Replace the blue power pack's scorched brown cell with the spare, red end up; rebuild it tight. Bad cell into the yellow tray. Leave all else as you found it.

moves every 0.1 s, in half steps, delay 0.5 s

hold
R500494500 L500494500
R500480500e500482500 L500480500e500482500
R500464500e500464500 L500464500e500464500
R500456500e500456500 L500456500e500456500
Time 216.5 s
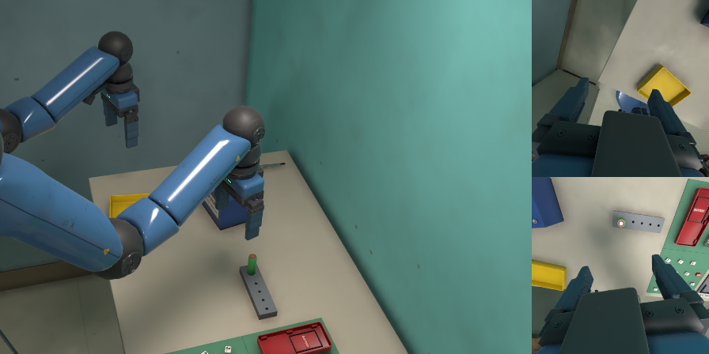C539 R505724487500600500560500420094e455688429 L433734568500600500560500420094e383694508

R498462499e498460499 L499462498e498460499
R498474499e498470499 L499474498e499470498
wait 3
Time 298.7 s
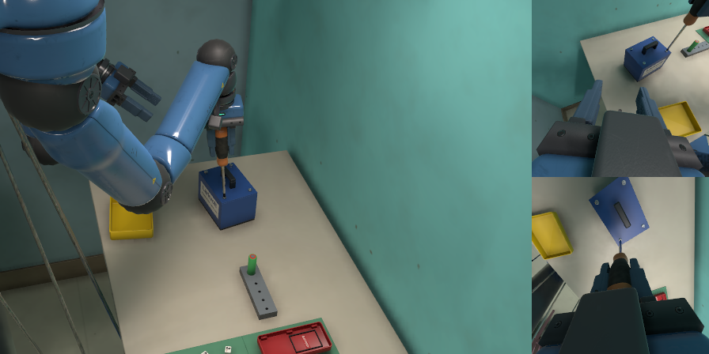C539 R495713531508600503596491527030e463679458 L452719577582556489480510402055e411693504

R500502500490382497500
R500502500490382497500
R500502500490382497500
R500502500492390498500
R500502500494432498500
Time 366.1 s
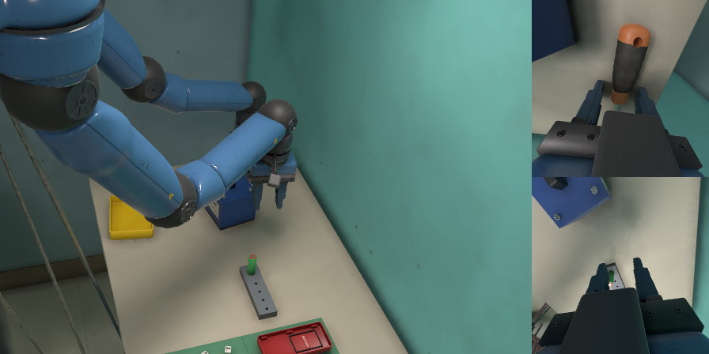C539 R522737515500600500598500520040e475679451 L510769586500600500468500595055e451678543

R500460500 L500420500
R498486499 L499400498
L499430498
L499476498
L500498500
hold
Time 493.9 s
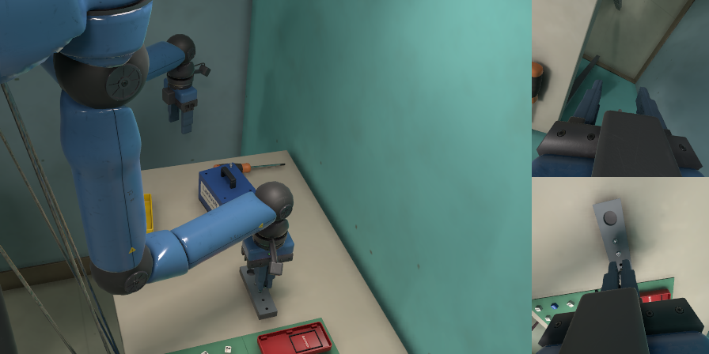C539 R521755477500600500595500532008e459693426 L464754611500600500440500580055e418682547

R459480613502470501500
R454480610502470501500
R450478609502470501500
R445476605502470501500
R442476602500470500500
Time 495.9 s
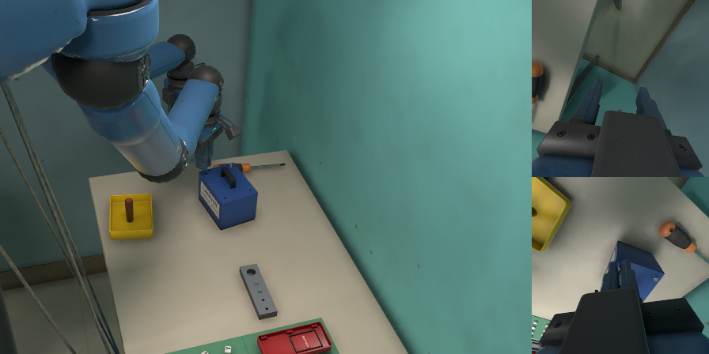C539 R484743555500600500547500588008e468677477 L464754611500600500440500580055e418682547

R501508498
R500508500
R500508500
hold
hold
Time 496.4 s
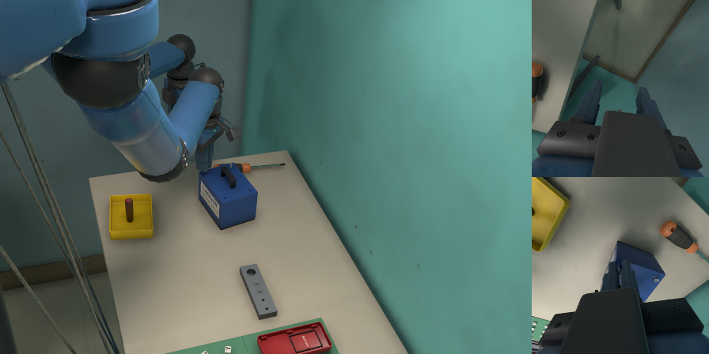C539 R484744555500600500547500588008e468677477 L464754611500600500440500580055e418682547

hold
R498500499500500500510
hold
hold
hold
R501488498
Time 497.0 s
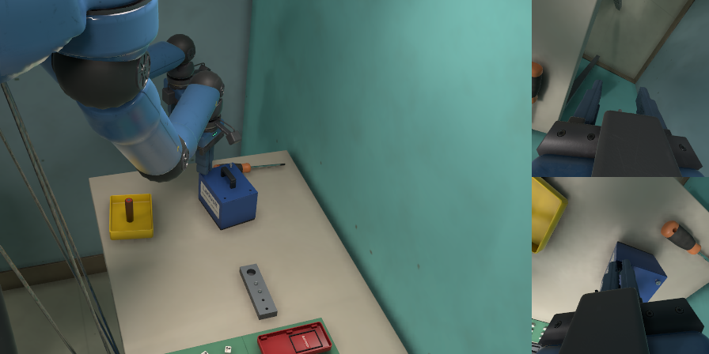C539 R484746554500600500547500588008e469677477 L464754611500600500440500580055e418682547

R501472498
R505456489500502500500
R511444476500506500500
R520454456499512502500
R529478437499518502500 L500498500
R538504419500522500500
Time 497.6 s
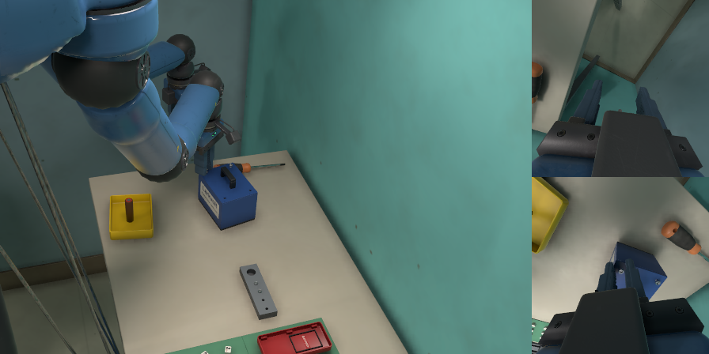C539 R484745554500600500547500588018e468677476 L464754611500600500440500580055e418682547

R544524406500526500500
R546536398498530499500
R546538396498530499500
R546538398500530500500
R548540399500530500500
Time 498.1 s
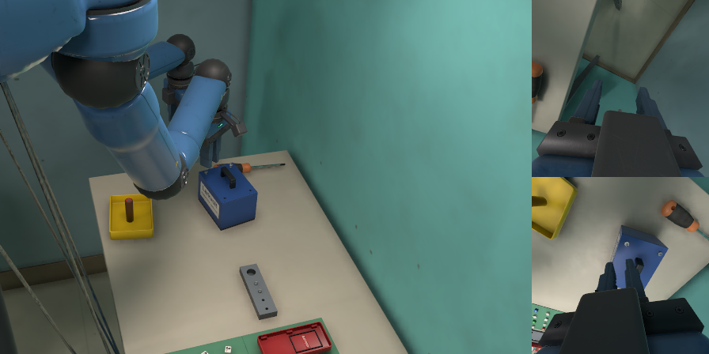C539 R488734546500600500555500584018e469682468 L464754611500600500440500580055e418682547

R548538399498528499500
R546538396498528499500
R546538398501530498500
R548538399501530498500
R543542408498528499500
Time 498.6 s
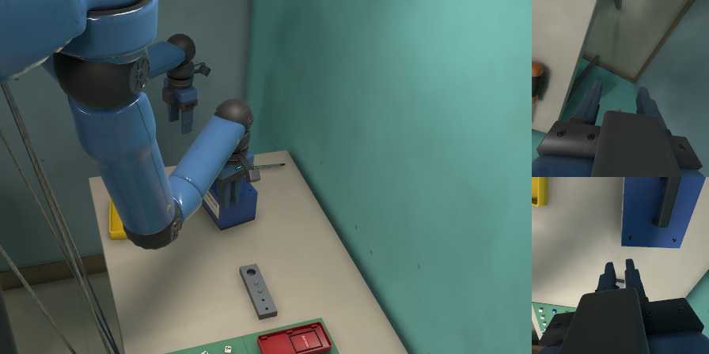C539 R500742521500600500573500568018e468690446 L464754611500600500440500580055e418682547

R534550426498526499500
R521542452498520499500
R510520480
R503504497
R500498500501500498500
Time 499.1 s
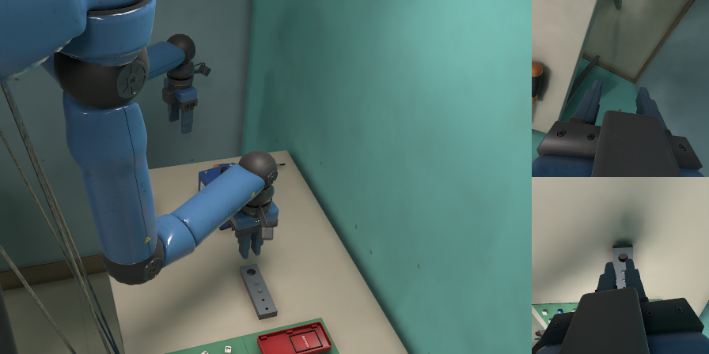C539 R515754491500600501591500542018e462693430 L464754611500600500440500580055e418682547

hold
hold
hold
R500512500
R498522499
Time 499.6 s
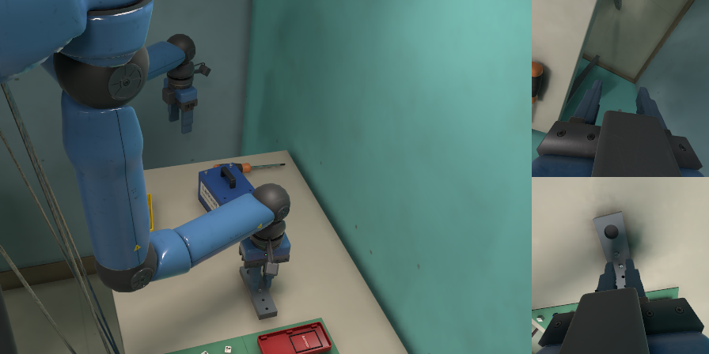C539 R520762480499600500596501529018e461693427 L464754611500600500440500580055e418682547

R498520499
R500512500
hold
hold
R500500500500500500482
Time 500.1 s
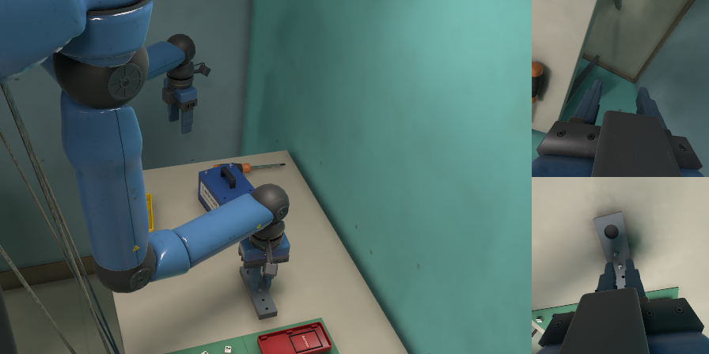C539 R520763480500600500596500529018e460693427 L464754611500600500440500580055e418682547

hold
hold
hold
hold
hold
hold
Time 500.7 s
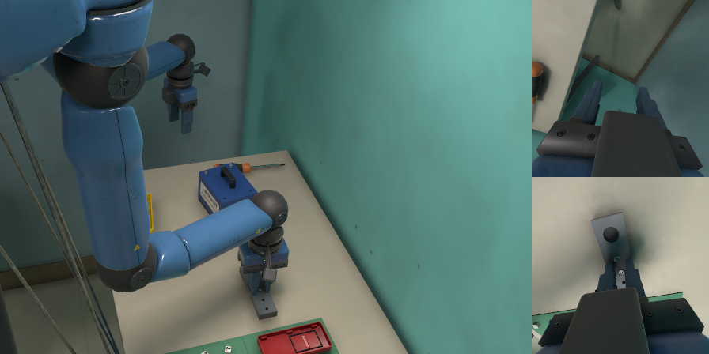C539 R520766479500600500596500529018e461693427 L464754611500600500440500580055e418682547

hold
R499480502
R498458506500498500500
R497434518500492500500
R495422536500486500500
R492426560500478500500
R489440582499470502500
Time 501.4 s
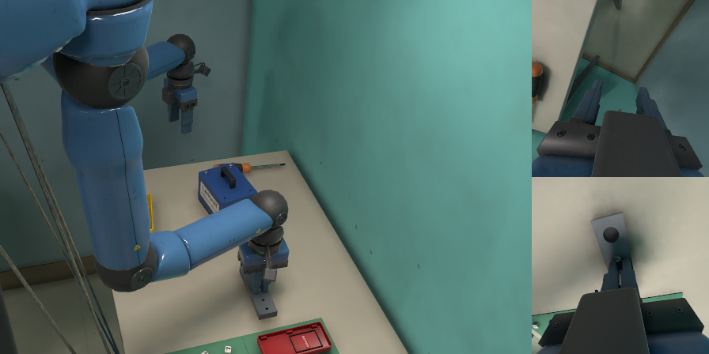C539 R520766480500600500596500529008e461693427 L464754611500600500440500580055e418682547

R488454600499464502500
R487466612499460502500
R485468618500458500500
R485468618500458500500
R483468618502458501500
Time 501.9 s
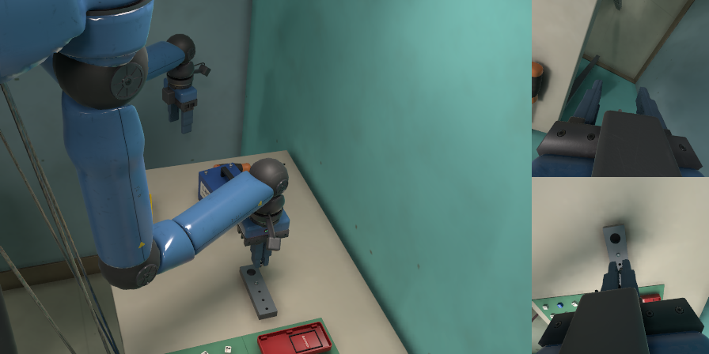C539 R519749487501600500592499539008e463693430 L464754611500600500440500580055e418682547

R484470614502458501500
R486488600502464501500
R490512578502470501500
R494534544502482501500 L500500500
R498544514
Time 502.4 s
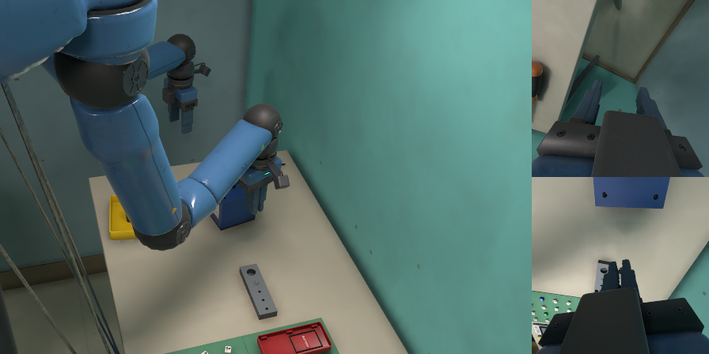C539 R514739518500600499571501570008e473689450 L464754611500600500440500580055e418682547

R500532500
hold
hold
hold
hold
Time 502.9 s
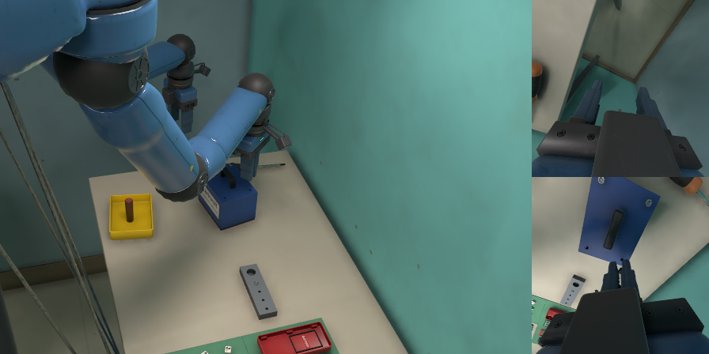C539 R511739541500600499547501588008e478680469 L464754611500600500440500580055e418682547

R502506499
R503510497
R503510497
R501508498
R500508500
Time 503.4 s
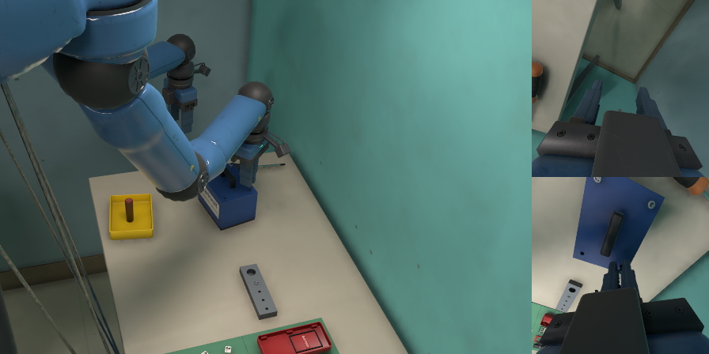C539 R511743541500600500547500588008e478680469 L464754611500600500440500580055e418682547

R500506500
R500504500
hold
hold
hold
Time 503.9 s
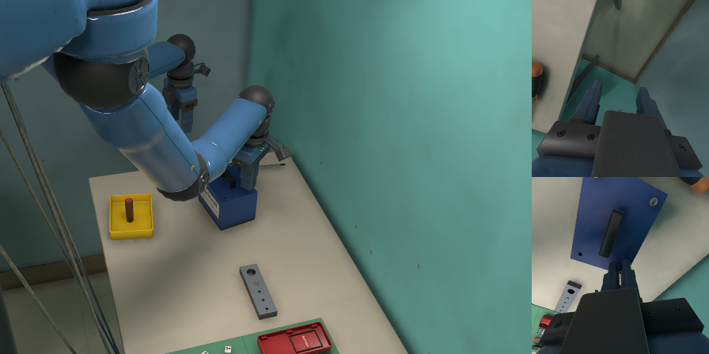C539 R511745541500600500547500588008e478680469 L464754611500600500440500580055e418682547

R500498500500500500510
hold
hold
hold
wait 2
R499488496
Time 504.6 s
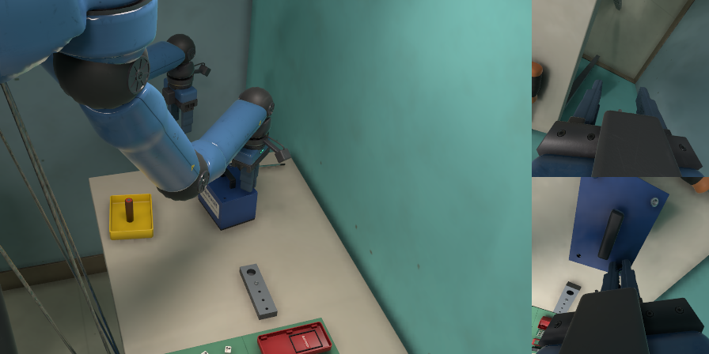C539 R511746541500600500547500588008e478680469 L464754611500600500440500580055e418682547

R500468494500502500500 L500500500502498501500
R501462480500508500500
R506470456500518500500
R508494432498528499500
R509524411498536499500
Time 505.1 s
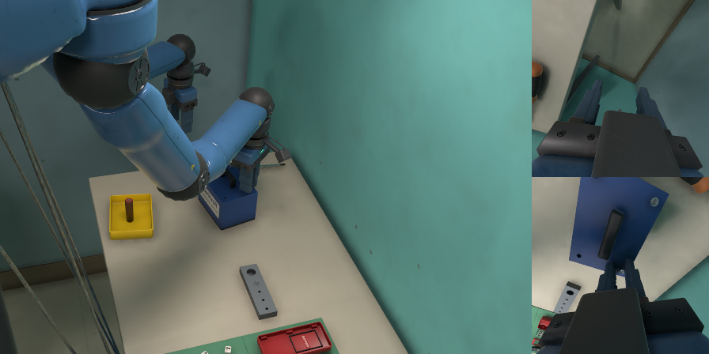C539 R511746541500600500547500588018e478680469 L464754611500600500440500580055e418682547

R511546397500540500500
R512552393500542500500
R511550395500542500500
R511550395500542500500
R509550397498542499500
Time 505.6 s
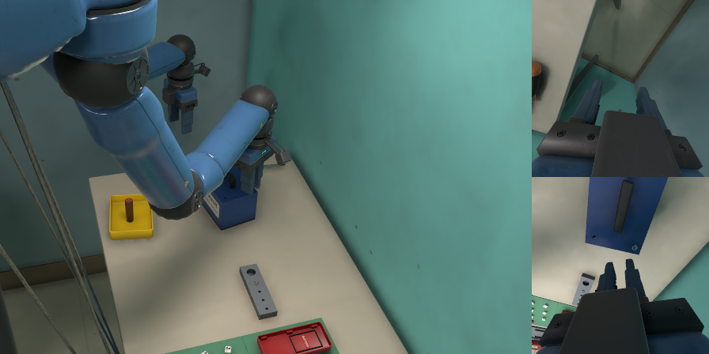C539 R513740530500600500561500579018e476684461 L464754611500600500439499579055e418682547

R509546403498538499500
R508538422500530500500
R506526448500522500500
R503514472498512499500
R501504490499504498500
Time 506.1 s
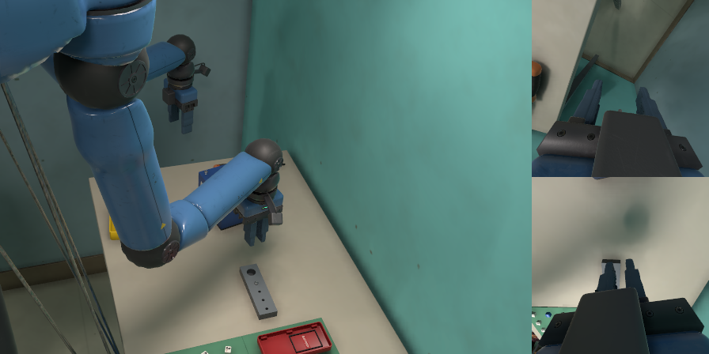C539 R516754501500600500587500549018e469692439 L464754611500600500439499579055e418682547

hold
R500500500500500500500
hold
hold
hold
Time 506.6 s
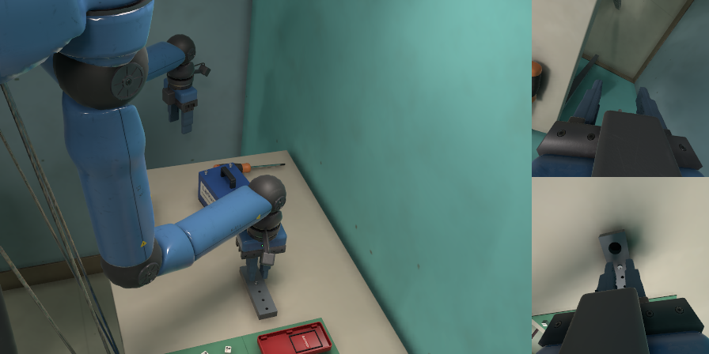C539 R518762485500600500596500529018e462693429 L464754611500600501439499579055e418682547

hold
R498510499
R497520497
R497520497
R498512499
R500506500
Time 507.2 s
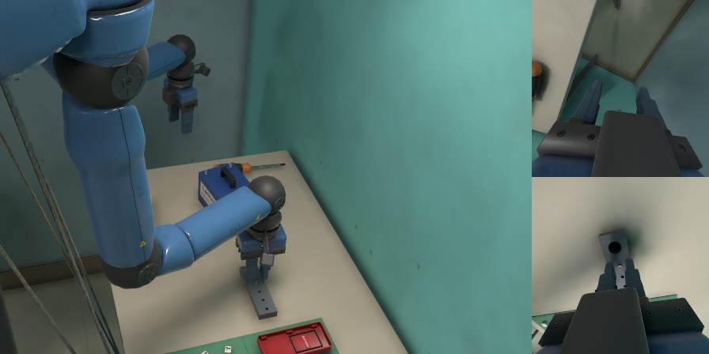C539 R518762485500600500596500529018e462693429 L464754611500600501439499579055e418682547

hold
hold
R500500500500500500482
hold
hold
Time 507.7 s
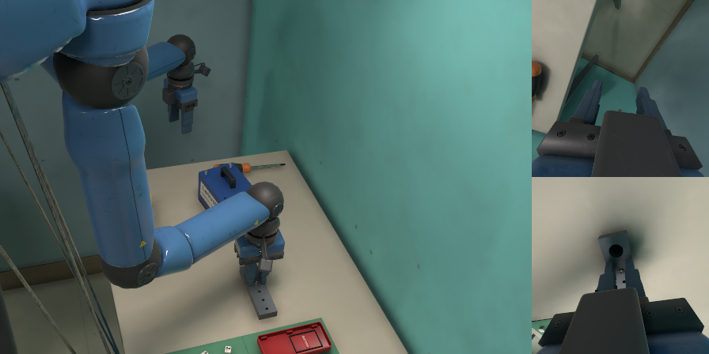C539 R518766485500600500596500529018e462693429 L464754611500600501439499579055e418682547

hold
hold
hold
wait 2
R498480499
R497458503500498500500 L500498500
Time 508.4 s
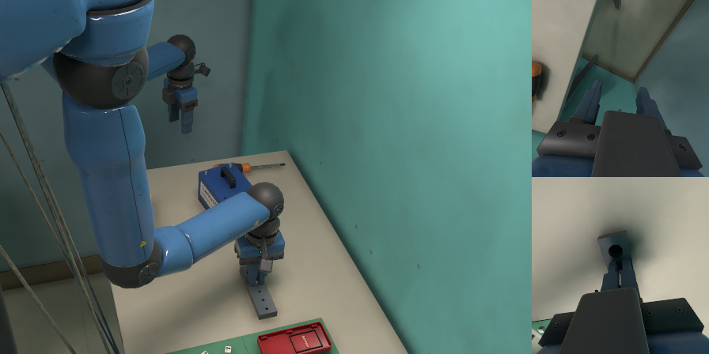C539 R518766485500600500596500529008e462693429 L464754611500600501439499579055e418682547

R493436519500492500500
R485422533500484500500
R475428555500474500500
R468442574499466502500
R461456593499458502500
R456466604500452500500
R452472609500448500500
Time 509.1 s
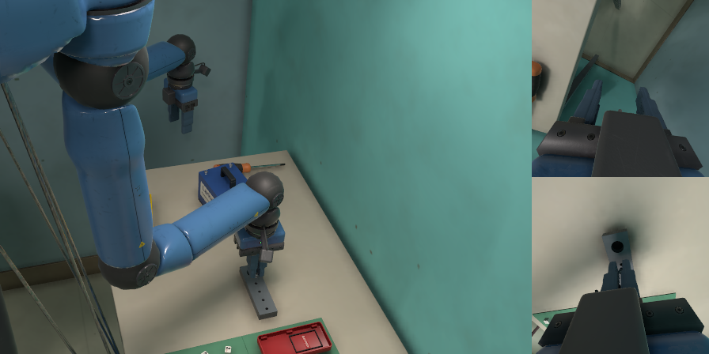C539 R517757487500600500595500532008e462693429 L464754611500600501439499579055e418682547

R453472607499448502500
R454476604501452502500
R459488593502458501500
R474512557502474501500
R490532520502490501500
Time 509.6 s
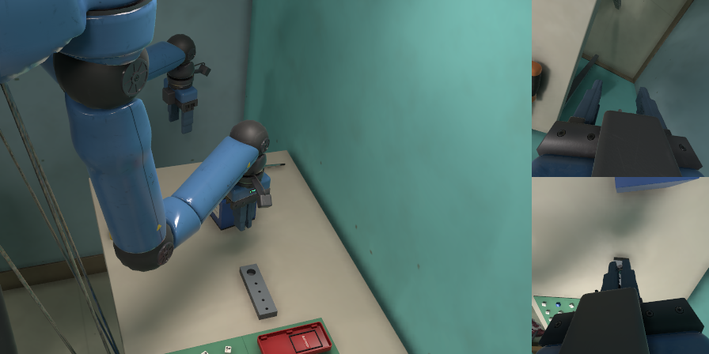C539 R509743505500600500581500558008e467692440 L464754611500600501439499579055e418682547

R499526502
hold
R501500496500500500500
hold
R500500500
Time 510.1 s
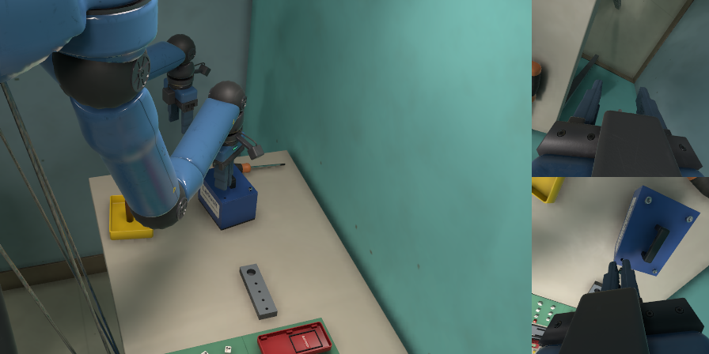C539 R496739533500600499548500588008e470686458 L464754611500600501439499579055e418682547

hold
R500500500
hold
hold
R502506499
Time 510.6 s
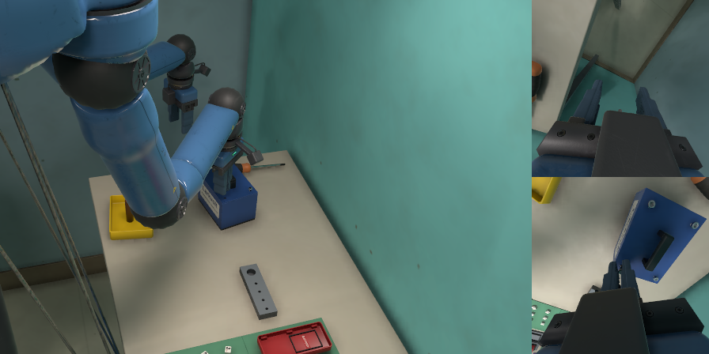C539 R496743533500600500547500588008e470687457 L464754611500600501439499579055e418682547

R505510497
R503510497
R501508498
R500508500
R500508500
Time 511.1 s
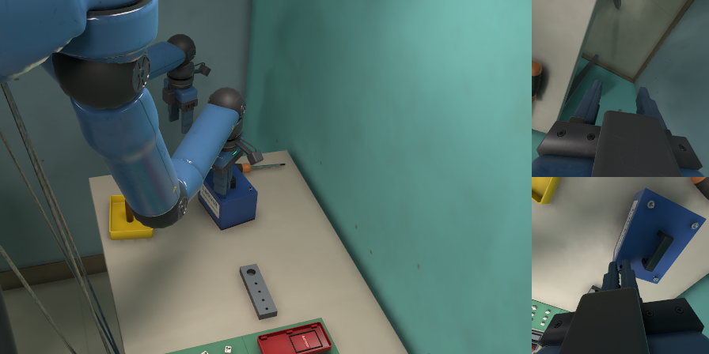C539 R496743533500600500547500588008e470687458 L464754611500600501439499579055e418682547

hold
hold
hold
R500500500500500500510
hold
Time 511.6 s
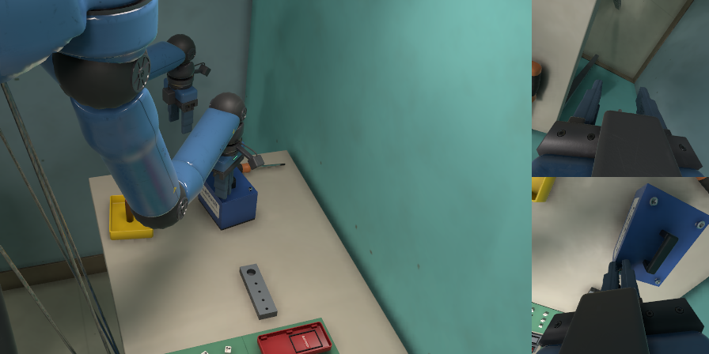C539 R497746533500600500547500588008e470687457 L464754611500600501439499579055e418682547

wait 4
R500490500 L498484499
R498476499 L498456499
R498474499 L501452498
L501474498
R501496498 L500494500498502499500
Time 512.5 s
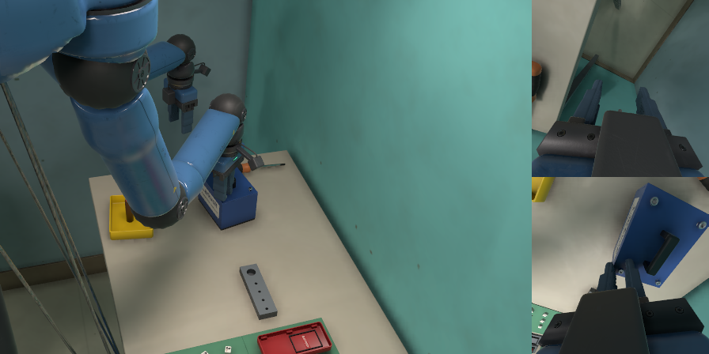C539 R497746533500600500547500588018e470687457 L464754611500600501439499579055e418682547

L500500500
L500500500500500500500
hold
B500500496
B500500483
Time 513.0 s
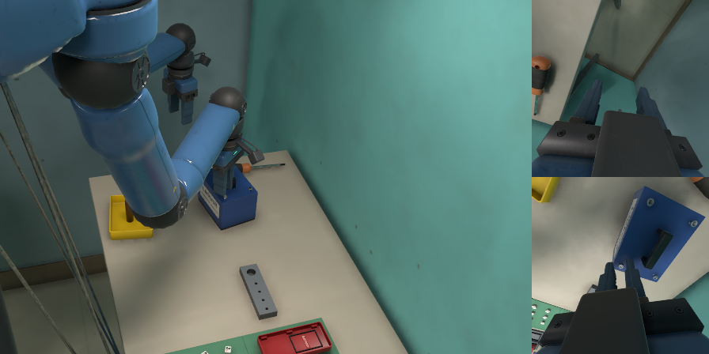C539 R496742533500600500547500588018e470687457 L464746611500600501439499579055e418682546

R500500500 B500500466
B500500450
B501500441
B501500437
B500500439
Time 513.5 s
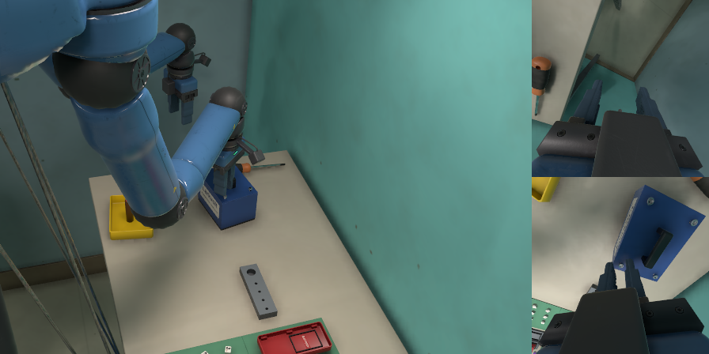C539 R497742532500600500547500588018e470687457 L465747611500600500440500580055e418682546

B500499447
B500500461
B500500478
hold
hold
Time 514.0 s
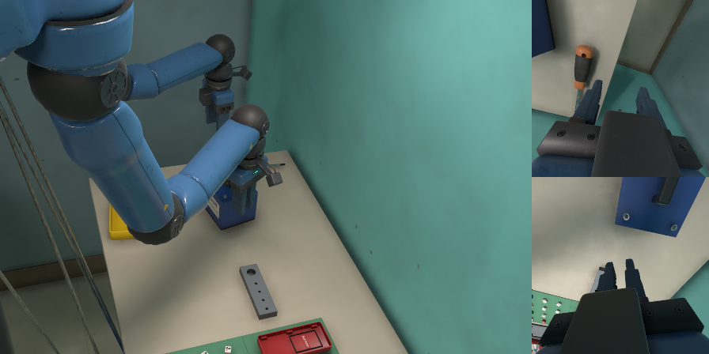C539 R508742518500600500561500579018e469687446 L489747600500600500454500589055e435682543

hold
hold
hold
hold
R501498496500500500537 L501514498
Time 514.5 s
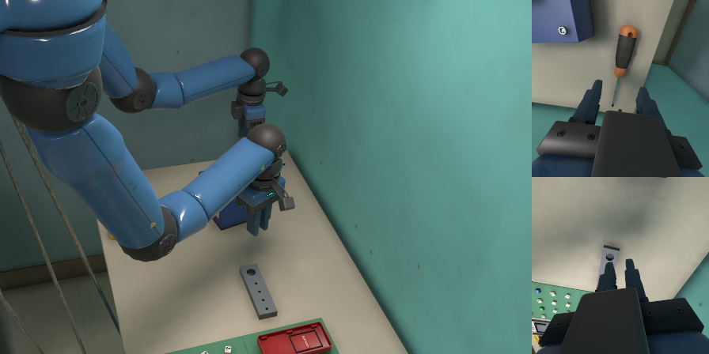C539 R517742502500600500572500569018e468687439 L510746586500600500467500595055e446682539

R502498494 L503528497
L503534497
L503532497500502500500
L502520499
hold
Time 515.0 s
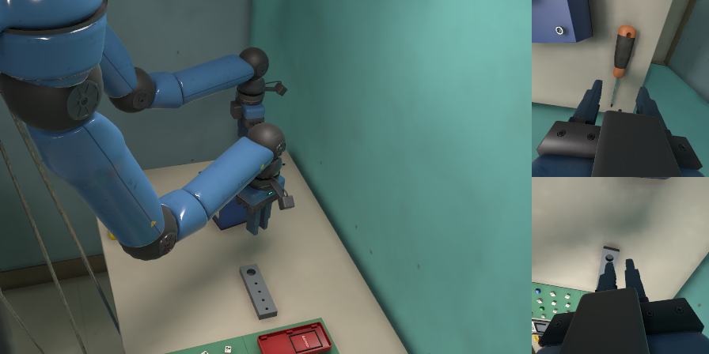C539 R516742502500600500572500569018e468687439 L510746586500600500467500594055e445682539

hold
hold
hold
hold
R500500500 L500512500
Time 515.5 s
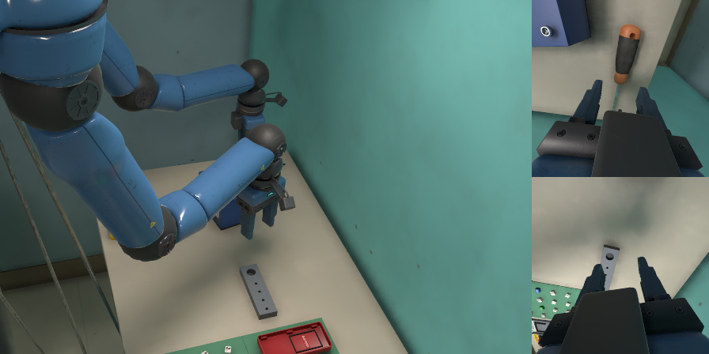C539 R517742501500600500572500569053e468687438 L510754586500600500468500595055e447682539

L498526499
L498538499
L500546500
L500546500
L500540500
L500528500
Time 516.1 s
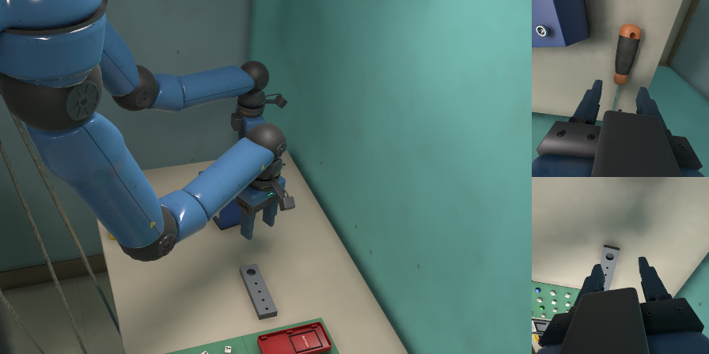C539 R517742501500600500572500569055e468687438 L510756586500600500468500595055e447682540

L500516500
hold
L498502499500502500500
L500500500500502500460
L500498500500500500460
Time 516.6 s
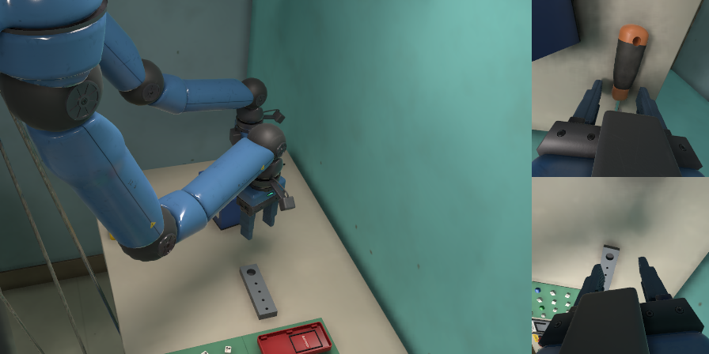C539 R517742501500600500572500569055e468687438 L510768586500600500468500595055e450679542

L500498500500500500460
L500500500500500500460
L500500500500500500469
hold
hold
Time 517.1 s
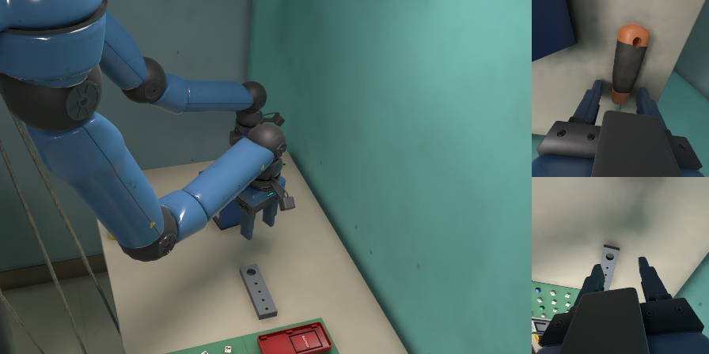C539 R517742501500600500572500569055e468687438 L510769586500600500469500595053e451678543

hold
R499488510501506502500 L499470498499506498500
R500472523502514507500 L495442497500518494500
R497448541505524514500 L487440494501538490500
R495428559506532518500 L482450491502558486500
R492418570505538522500 L480456490503568482500
R490416578505538522500 L480460490505572481500
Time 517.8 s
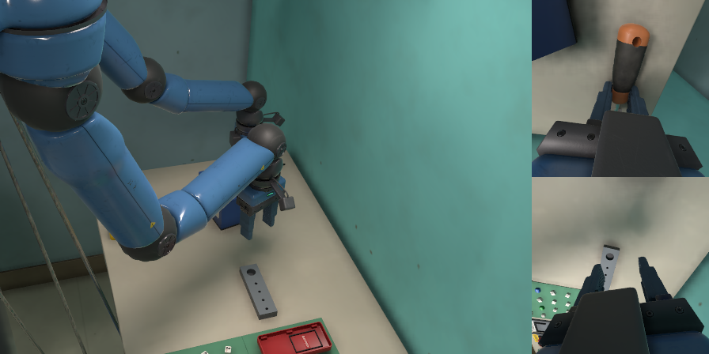C539 R517742501500600500572500569055e468687438 L510769586500600500469500595027e451678543

R485416579505536522500 L480462490507572481500
R479416579505536522500 L480460490510572480500
R475418580505534522500 L480460489514572479500
R470420581505530520500 L480460489516570479500
R464422579501528521500 L480460489518570480500
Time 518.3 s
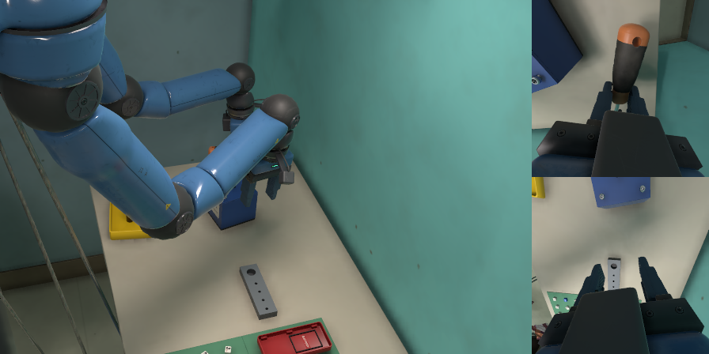C539 R516727514487599505586509550055e475681448 L507755584511599499509500600027e438686535

R460424580498528522500 L480460490520568478500
R458426582494526521500 L480460490523568477500
R452428580492524523500 L480460489525568478500
R451432576490522520500 L480460490528566479500
R455440569491518518500 L480460490531564477500
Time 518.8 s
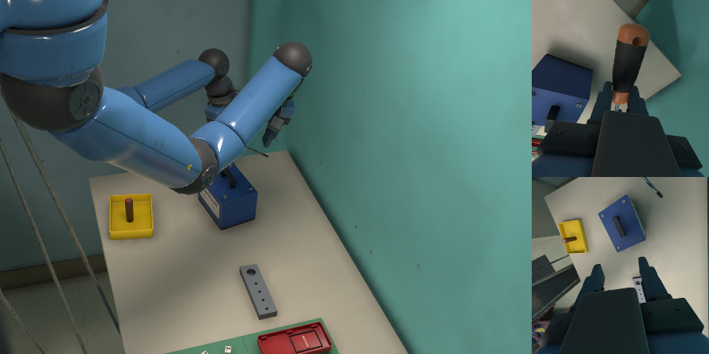C539 R510707534472595514594524523055e482668463 L502745581527596497564485575027e427691528

R466456551494514513500 L480458489533564476500
R477472531498508508500 L478458488535562476500
R490486514499504504500 L480458489537560477500
L480458489540560475500
L480458489542558476500
